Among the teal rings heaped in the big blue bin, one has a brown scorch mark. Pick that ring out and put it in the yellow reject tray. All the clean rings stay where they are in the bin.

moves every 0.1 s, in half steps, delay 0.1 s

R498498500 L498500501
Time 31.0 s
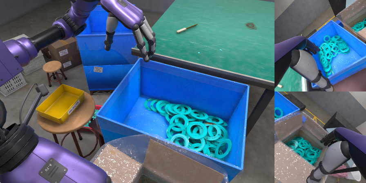C543 R470637294500600500591500459168t526482716i537682718m507683719r478684713l451681680e375585207 L489623446500600500409500541168t526519716i537318718m507317719r478316713l451319680e404629532

Li499500500m500503500
Li497500500m500534497r500518502l500504502
Li493500500m501577474r501572489l503539511
Li492500499m503592433r503602448l510593492
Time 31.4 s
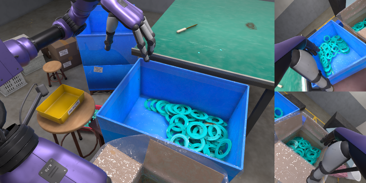C543 R470637294500600500591500459168t526482716i537682718m507683719r478684713l451681680e374585206 L489623446500600500409500541162t526519716i535318718m507342717r478330714l451324682e404629532

Li493500499m503563427r504583408l513604443
Li497499499m503525450r504536427l508562421
Ll502515441
Lm500501489l500499479
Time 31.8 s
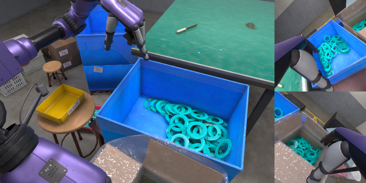C543 R470637294500600500591500459168t526482716i537682718m507683719r478684713l451681680e375585206 L489622446500600500409500541119t526519716i527323719m511424639r482431624l463435619e404629533

Lr500500496l501500496
Lt500499500i500501500r500499493l501498495
L509504498500498500500t500496501i500503500
R498498501 L527516492500496500500t500491502i500503500
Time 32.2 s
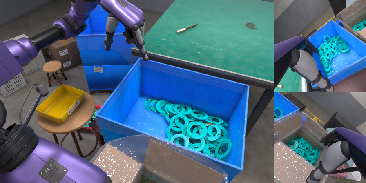C543 R470637294500600500591500459168t526482716i537682718m507683719r478684713l451681680e375585206 L489623446500600500409500541116t527518716i527328720m510424630r483430617l463432606e404629532

L547528485500494500500t500491501
L560536482499492498500t499491501i499496498
L566538482497490495500t499490500i499500497
L568538482498488493500t500495500i499490498
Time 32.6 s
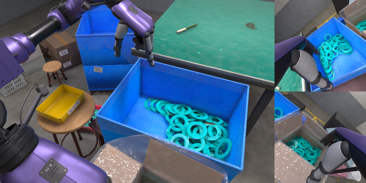C543 R470637294500600500591500458168t526482716i537682718m507683719r478684713l451681680e375585206 L500629442497600502407496537100t526506718i527336722m510424630r483430616l463431604e400615534

L571538481496488493500t500491500i500488497
L569538480494488490500i500502500m500500498r500499498l500500498
L568542482493488488500t500497500i500506500m501500500r500499500l500501500
L571540481493490488500t500498499i500509499l500500501
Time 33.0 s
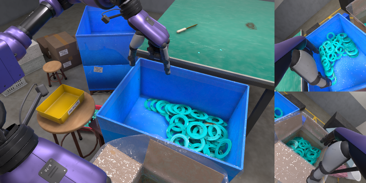C543 R470637294500600500591500458168t526482716i537682718m507683719r478684713l451681680e374585206 L516638437495600503405494529092t526496718i526331721m510424629r483429615l463431603e398589530

L571538479495490488500t500491500i500506499m500500501r500500501
L574540477495488488500t500490500i500509500
L576542478495488488500t500489500i500511500
L575544480495488488500t500492500i500510500
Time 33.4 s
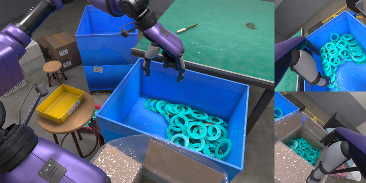C543 R470637294500600500591500458168t526482716i537682718m507683719r478684713l451681680e374585206 L532647431495600502403495523079t526488718i526341720m511424630r483429616l462432605e406576520

L576542478497488489500t500491500i500510500
L576540478497488489500t500498500i500511500
L576540478497488489500t500493500i500510500
L571540479497488489500t500492500i500511500
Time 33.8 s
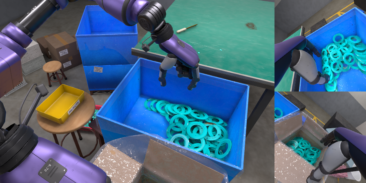C543 R470637294500600500591500458168t526482716i537682718m507683719r478684713l451681680e374585206 L549657426495600502401495515063t526480718i526356720m511424630r483429616l462432605e418569507

L565538481497490489500t500494500i500505500m500500498r500500498l501500498
L553530485497492489500t500501500m500500499r500501500l501500500
L538520489497494489500t500497500i500506500m500500501
L518508494m500500501r500500501
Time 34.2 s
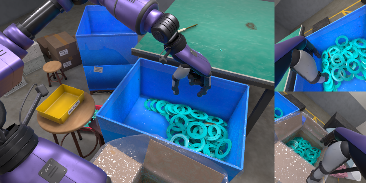C543 R470637294500600500591500459168t526482716i537682718m507683719r478684713l451681680e374585206 L563665422496600501400496509054t526474718i526363720m511424629r483430615l463432604e428567495

Li500505499
L498496501500498494500t500496499
Lt501490499i501511498m500500497r500500497l500500498
Lt500499500i500500499m500499500r500500499l500500499
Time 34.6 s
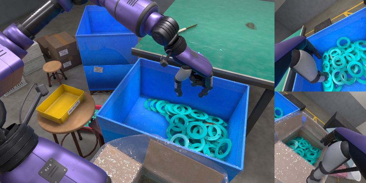C543 R470637294500600500591500459168t526482716i537682718m507683719r478684713l451681680e375585206 L564665421500600500400500508045t526468717i527370719m511424630r483430616l463432605e429567494

Lt500501500m500500501
Lr500500501l500500501
L496494501
L495494503
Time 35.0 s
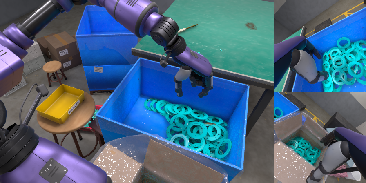C543 R470637294500600500591500459168t526482716i537682718m507683719r478684713l451681680e375585206 L564665421500600500400500508044t527467717i527369718m511424630r483430615l462432604e429567494

Ll501500500
hold
hold
L511510497500494500500t500497495i500505492
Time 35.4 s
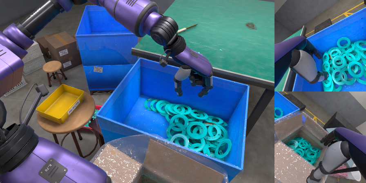C543 R470637294500600500591500459168t526482716i537682718m507683719r478684713l451681680e375585206 L564665421500600500400500508044t527467717i527369718m511424630r483430615l463431604e428567495

L525524492500488500500t501495498i500504500
L537538485500482498500t501488499i501510499m500500496r500499497l500500497
L546544483501478496500t500499496i501506487m500499500r499500500l500500501
L552548480500476494500t501497491i502508481m500500501l500500501
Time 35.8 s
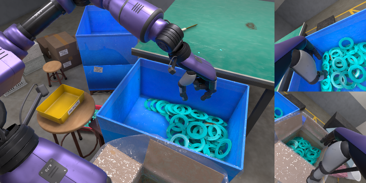C543 R470637294500600500591500459168t526482716i537682718m507683719r478684713l451681680e375585206 L570671419499600500400499497031t528459715i527378715m511424628r483429614l463431603e433566487

L555550479500474494500t501497484i501504486r500500502
L557554479500472494500t501491486i501506496e572544409
L557554479502472492500t501492491i501506500e571568423
L556556481502474490500t501493497e567580430
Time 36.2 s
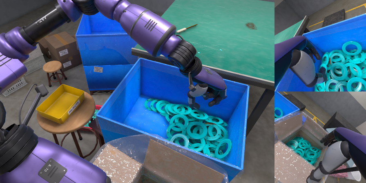C543 R470637294500600500591500458168t526482716i537682718m507683719r478684713l451681680e374585206 L583683414499600499403499477021t529452697i529386698m511424630r483430616l462431604e445570471

L555556479500474490500i500505500e565590432
L552552480500474492500t500496500e558588426
L549548484500476492500t500497500e555586421
Re506514500 L543540486500482492500t500497500e543578428
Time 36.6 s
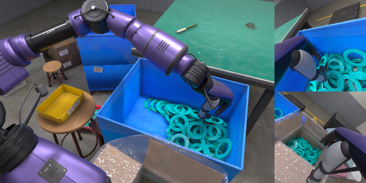C543 R470637294500600500591500458168t526482716i537682718m507683719r478684713l451681680e374585206 L595695410501600500409501458013t529446696i530390698m511424629r483430616l462431604e456585458

L532530489502486492500e533564434
L516518494
hold
L498492501500500494500
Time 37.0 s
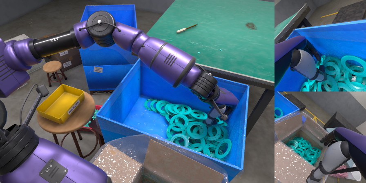C543 R470637294500600500591500458168t526482716i537682718m507683719r478684713l451681680e375585206 L601701408503600501413503451011t530444696i530391698m511424629r483430616l462431604e462595449

hold
Li501501500
L498506500m499500501
L502514499500496502500
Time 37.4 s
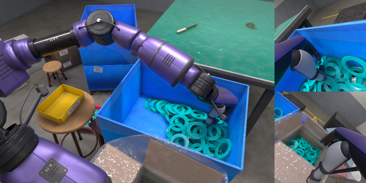C543 R470637294500600500591500459168t526482716i537682718m507683719r478684713l451681680e375585206 L601701408505600501413504451010t530444696i530391699m511424629r483430616l462431604e461594450

L507526498500492502500
L509538498501492502500
L506540501502494500500m500499500
L504532501
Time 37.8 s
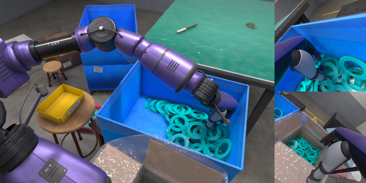C543 R470637294500600500591500459168t526482716i537682718m507683719r478684713l451681680e375585206 L603708407501600501416502446010t530444696i531391699m510424630r483430616l462431604e464599444

L501524504
L499522504i499501500
L500522502
L500510502i500501499
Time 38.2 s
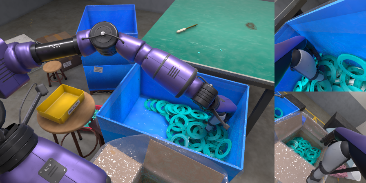C543 R470637294500600500591500459168t526481716i537682718m507683719r478684713l451681680e374585206 L604714407502600501416502446010t530444696i530391699m510424630r483430616l462431604e465603442

L498498501
hold
hold
hold
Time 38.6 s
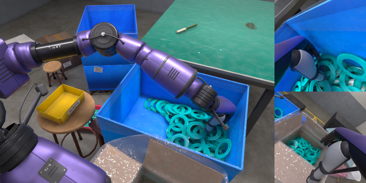C543 R470637294500600500591500459168t526481716i537682718m507683719r478684713l451681680e375585206 L604715408503600501416503446010t530444696i531391698m510424630r483430616l462431604e465603442

hold
hold
L498496501
hold
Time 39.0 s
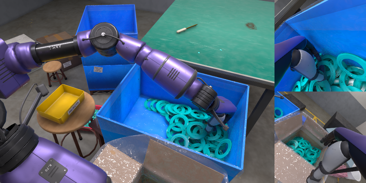C543 R470637294500600500591500459168t526481716i537682718m507683719r478684713l451681680e375585206 L604715408503600501416503446010t530444696i531391698m510424630r483430616l462431604e465603442

hold
hold
hold
Lt500495500i501505500m499500500
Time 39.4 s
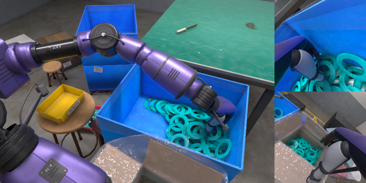C543 R470637294500600500591500459168t526482716i537682718m507683719r478684713l451681680e375585206 L604716408503600501416503446010t530444696i531391698m510424630r483430616l462431604e465604442

hold
Li501505500
Lt500498500i501505500
Lt500498500i501505500
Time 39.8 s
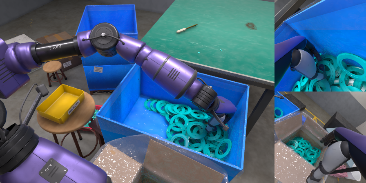C543 R470637294500600500591500459168t526482716i537682718m507683719r478684713l451681680e375585206 L604716408503600501416503446003t530439696i532396698m510424629r483430616l462431604e465604442

Lt500502500i500501500
Lt500500498i499502498m500500499r500500499l501500499
Lt500496497i499504497m501500495r500500495l501499495
Lt500494497i500507496m501501494
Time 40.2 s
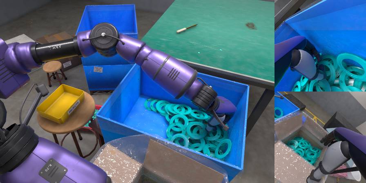C543 R470637294500600500591500459168t526482716i537682718m507683719r478684713l451681680e375585206 L604716408503600501416503446003t530440695i532398698m510424629r483430615l463431604e465604442

Li500506498m501500494r500500495l501499496
Lt501494499i501506498m501500494r500500495l501499496
Lm500500495r500499495l501499496
Lm500500495r500499495l501499496
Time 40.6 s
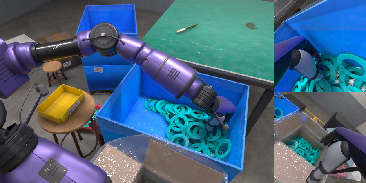C543 R470637294500600500591500459168t526482716i537682718m507683719r478684713l451681680e375585206 L604715408503600501416503446000t529438694i532400697m511424620r483430608l463430597e465604442

Lt501498500i500503499m500500495r499499495l500499496
Lt500499500i499502500m500498497r499498497
Lm500499500r499498500l500501500
L498492501503498497500t500498499i500502499m500499503l501501502
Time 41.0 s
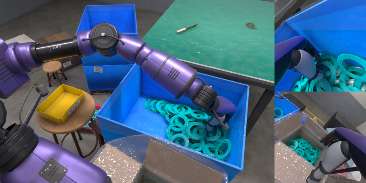C543 R470637294500600500591500459168t526482716i537682718m507683719r478684713l451681680e375585206 L604715408503600501416503446000t529438695i531400698m511423615r483428603l462428593e465604442

L498484501507498489500t501497499i501504498m500500503r500500502
L498476500510500486500l501500502
L500474502512500484500t500497499m500500502r500500501e503508478
L503476505512500486500i500503499e504520484
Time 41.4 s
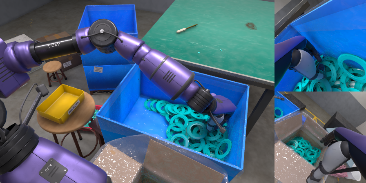C543 R470637294500600500591500459168t526481716i537682718m507683719r478684713l451681680e375585207 L605712408511599506417513446000t530438695i531401697m511423618r483428605l462429595e464600442

L504478507509500488500e508526484
L506480508508500492500e507526479
L512476511506500491500e512530478
L511474513506500493500e510536486
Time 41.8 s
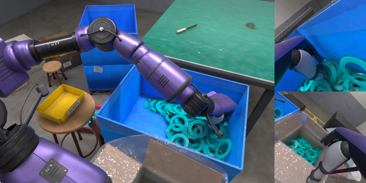C543 R470637294500600500591500459168t526481716i537682718m507683719r478684713l451681680e374585206 L607708410521597513419525447000t529438695i531401697m511423619r483428605l462429596e464598444

L513476514504498493500e510538484
L512480511504498493500
L510478511506500493500
L506470510504502493500
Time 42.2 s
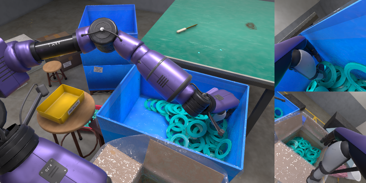C543 R470637294500600500591500459168t526482716i537682718m507683719r478684713l451681680e374584206 L611703412526595517421531448000t529438695i531401697m511423619r483428605l462429596e464600445

L500464506
L495456503
L489450501
L487448501
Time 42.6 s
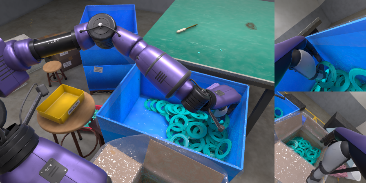C543 R470637294500600500591500459168t526482716i537682718m507683719r478684713l451681680e374584206 L611695413529594518421534449000t529438695i531401697m511423619r483428605l462429596e463597447

L487448503
L491462502501498502500
hold
hold
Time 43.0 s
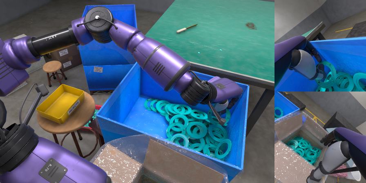C543 R470637294500600500591500459168t526481716i537682718m507683719r478684713l451681680e374584207 L609685413529594518421534448000t529438695i531401697m511423619r483428605l462429596e461591450

hold
hold
hold
L496496501
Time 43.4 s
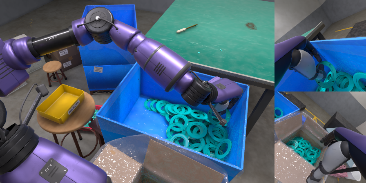C543 R470637294500600500591500459168t526481716i537682718m507683719r478684713l451681680e374585206 L609686413528594519421534448000t529438695i531401697m511423619r483428605l462429596e461591449

L498496501
L498494501
hold
hold
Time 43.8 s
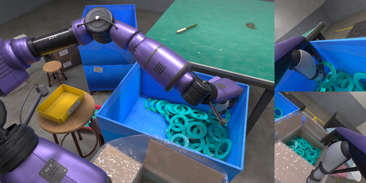C543 R470637294500600500591500459168t526482716i537682718m507683719r478684713l451681680e374585206 L609686413528594519421534448000t529438695i531401697m511423619r483428605l462429596e461591449

hold
L470488505500510502500
L440476508499518504500
L418460514499524506500
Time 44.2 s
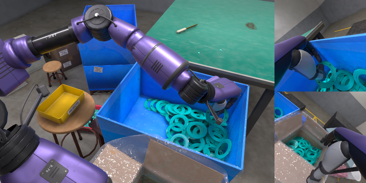C543 R470638294499600500591501459168t526482716i537682718m507683719r478684713l451681680e374585207 L605685414528594518419533452000t529438695i531401697m511423619r483427605l462429596e459589452

L406462513497528512500
L399466516497530514500
L397466517496530516500
L395460517496530517500
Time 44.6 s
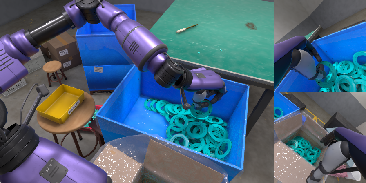C543 R470637294499600500591501459168t526481716i537682718m507683719r478684713l451681680e375584207 L585677416529595512410531471000t529438695i531401697m511423619r483427605l462429596e447582478

L395458515498532518500
L395462517498532518500e443520580
L395464517498530518500e444530575
L395462515498530518500e446538569
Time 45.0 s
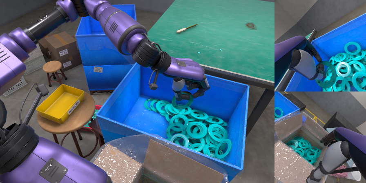C543 R470637294499600500591501459168t526481716i537682718m507683719r478684713l451681680e375584207 L562668418525597505403525494000t529438695i531401697m511423619r483427605l462429596e430585504

L396460513498532518500
L395462515499532518500
L397464515499532518500
L396464513499532518500
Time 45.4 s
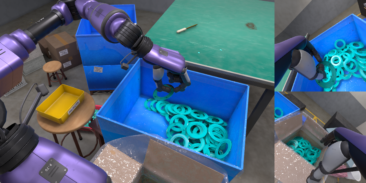C543 R470637294499600500591501459168t526481716i537682718m507683719r478684713l451681680e375584207 L539660421519598499403519518000t529438695i531401697m511423619r483427605l462429596e414599523

L396464513499532518500
L394466513499532518500
L391472514499532518500
L392478512501534519500
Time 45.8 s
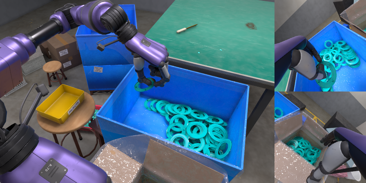C543 R470637294499600500591501459168t526481716i537682718m507683719r478684713l451681680e374585207 L516653423512599494409513540000t529438695i531401697m511423619r483427605l462429596e403618533

L392480512501534519500
L390482510501534519500
L388486511501534519500e491506504
L390492512503534521500e493498504
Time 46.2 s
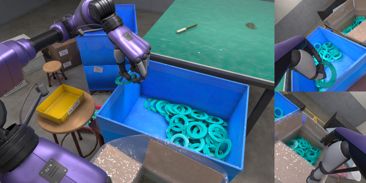C543 R470637294500600500591500459168t526481716i537682718m507683719r478684713l451681680e374585206 L492649426505600492421509561000t529438695i531401697m511423619r483427605l462429596e397637536

L388496509503534521500
L391498508503534519500
L390504510503536519500
L390510510501536519500
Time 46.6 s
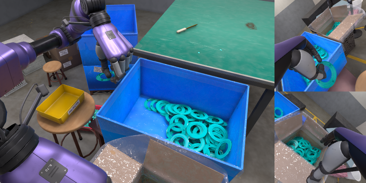C543 R470637294500600500591500459168t526481716i537682718m507683719r478684713l451681680e374585206 L468649429496600492438503578000t529438695i531401697m511423619r483427605l462429596e392649536

L390516510501536519500
L392524510501536519500e489512501
L397530509502536517500
L399540508502536517500
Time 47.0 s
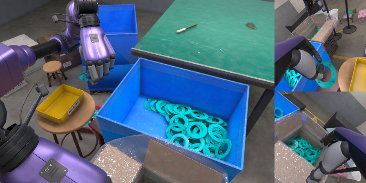C543 R470637294500600500591500459168t526481716i537682718m507683719r478684713l451681680e375585206 L444654431487599494459500591000t529438695i531401697m511423619r483427605l462429596e388661535

L399546508501536519500
L403552509501536519500
L407556508502534517500
L412556507502532515500
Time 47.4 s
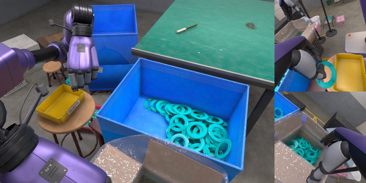C543 R470637294500600500591500459168t526481716i537682718m507683719r478684713l451681680e375585206 L423665433479598499484498599000t529438695i531401697m511423619r483427605l462429596e382673532

L418552506502530515500e471516501
L433544506501526513500e466488514
L447532505501520511500e462464530
L470516503500510506500e480462524
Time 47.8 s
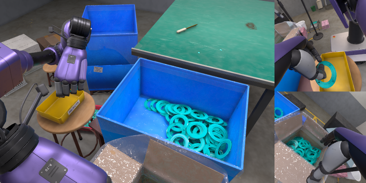C543 R470637294500600500591500459168t526481716i537682718m507683719r478684713l451681680e374585206 L407676435473596504505497600000t529438695i531401697m511423619r483427605l462429596e372681531

L487504501
hold
hold
hold
